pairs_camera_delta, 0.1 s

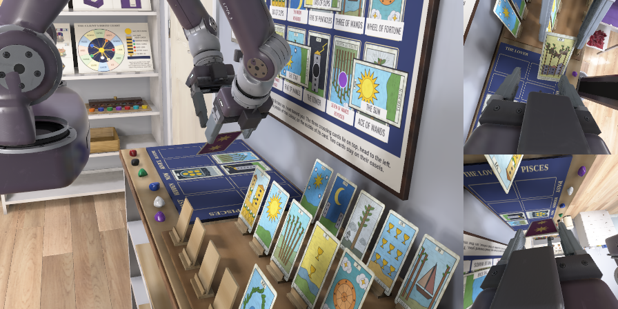R -7 -44 967, -29 52 80, -90 14 -42, 70. L -20 -79 1059, 24 94 -23, -90 13 -41, 79. Base. Camera 481, 2 -94 -34

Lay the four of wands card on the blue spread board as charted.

R: position x=+14 y=-3 z=+18 rotation rx=+1.0 ry=+1.8 rz=+2.2 grip=-1 | L: position x=+1 y=+8 z=-11 rotation rx=-1.2 ry=+0.8 rz=+0.6 | base forward=+0 left=+0 turn_left=+0.0
